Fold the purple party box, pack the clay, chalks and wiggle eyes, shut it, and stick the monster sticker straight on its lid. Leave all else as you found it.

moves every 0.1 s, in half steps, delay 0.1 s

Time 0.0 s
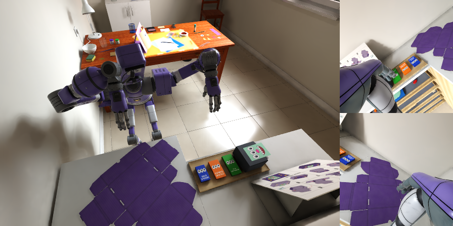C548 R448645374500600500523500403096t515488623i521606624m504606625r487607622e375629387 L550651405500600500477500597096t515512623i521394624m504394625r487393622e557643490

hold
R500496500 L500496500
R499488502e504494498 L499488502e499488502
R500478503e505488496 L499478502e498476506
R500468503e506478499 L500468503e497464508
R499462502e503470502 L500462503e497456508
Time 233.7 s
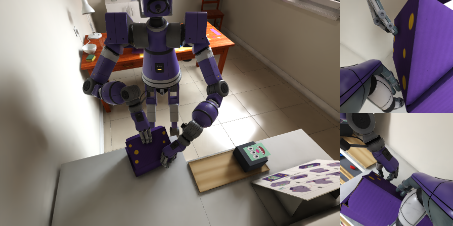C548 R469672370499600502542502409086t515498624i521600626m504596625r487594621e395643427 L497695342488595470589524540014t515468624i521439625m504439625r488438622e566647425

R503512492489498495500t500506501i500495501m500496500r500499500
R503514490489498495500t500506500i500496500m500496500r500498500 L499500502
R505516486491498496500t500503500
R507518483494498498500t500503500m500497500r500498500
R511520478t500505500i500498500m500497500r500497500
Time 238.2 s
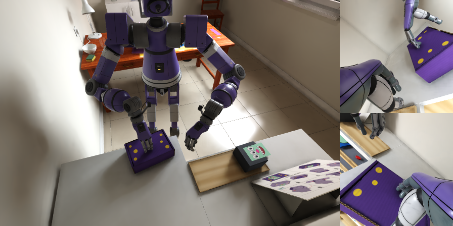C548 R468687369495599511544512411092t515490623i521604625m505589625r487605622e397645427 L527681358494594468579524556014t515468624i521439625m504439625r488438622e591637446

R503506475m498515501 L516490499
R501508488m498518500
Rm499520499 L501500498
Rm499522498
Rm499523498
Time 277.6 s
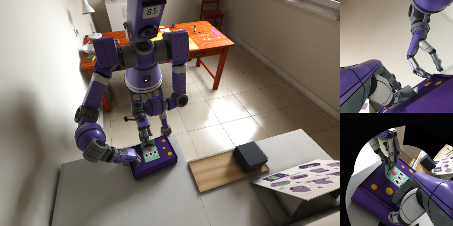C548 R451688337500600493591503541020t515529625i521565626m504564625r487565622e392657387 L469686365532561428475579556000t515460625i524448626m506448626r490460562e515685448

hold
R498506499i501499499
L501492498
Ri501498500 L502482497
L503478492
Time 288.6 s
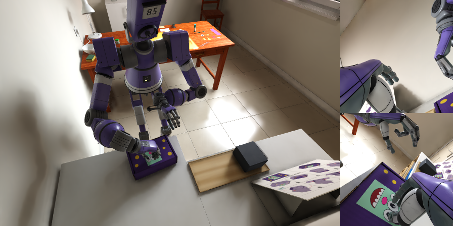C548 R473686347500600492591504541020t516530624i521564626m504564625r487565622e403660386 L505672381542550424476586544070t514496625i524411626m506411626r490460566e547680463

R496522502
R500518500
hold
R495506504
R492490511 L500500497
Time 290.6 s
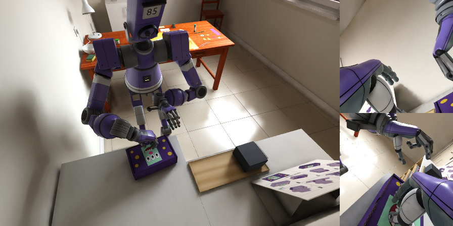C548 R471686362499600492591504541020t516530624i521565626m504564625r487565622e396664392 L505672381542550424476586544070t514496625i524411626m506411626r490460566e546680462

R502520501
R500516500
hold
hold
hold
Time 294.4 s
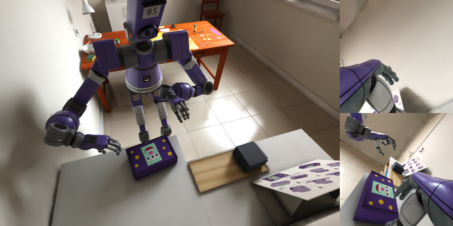C548 R432664342526597502596474507060t515509624i521584625m504584625r487584621e373655398 L516658383542550424476587544070t514495625i524411626m506411626r490460566e556674463

done
